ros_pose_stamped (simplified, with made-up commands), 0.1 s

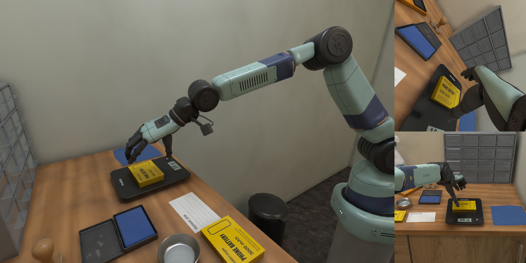R 730 207 90, 36 -17 -92, 72 68 16, 96, tips 15 -12 123, 21 106 124, 4 106 125, -13 106 122, -28 104 103. Camera 474 701 368, 21 -91 -35, -98 -22 -1
pose: {position: {x: 0.7299, y: 0.2067, z: 0.0897}, orientation: {x: 0.401, y: 0.893, z: -0.004, w: 0.206}}
gripper: {position: 0.0960}
thumb: {thumb_x: 0.0150, thumb_y: -0.0122, thumb_z: 0.1230}
index: {index_x: 0.0208, index_y: 0.1059, index_z: 0.1240}
middle: {middle_x: 0.0036, middle_y: 0.1064, middle_z: 0.1251}
ring: {ring_x: -0.0125, ring_y: 0.1063, ring_z: 0.1219}
little: {little_x: -0.0278, little_y: 0.1037, little_z: 0.1026}

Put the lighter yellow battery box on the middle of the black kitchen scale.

pose: {position: {x: 0.7037, y: 0.1986, z: 0.1216}, orientation: {x: 0.405, y: 0.892, z: 0.080, w: 0.183}}
thumb: {thumb_x: 0.0151, thumb_y: -0.0122, thumb_z: 0.1232}
index: {index_x: 0.0208, index_y: 0.1053, index_z: 0.1242}
middle: {middle_x: 0.0036, middle_y: 0.1066, middle_z: 0.1251}
little: {little_x: -0.0278, little_y: 0.1047, little_z: 0.1023}
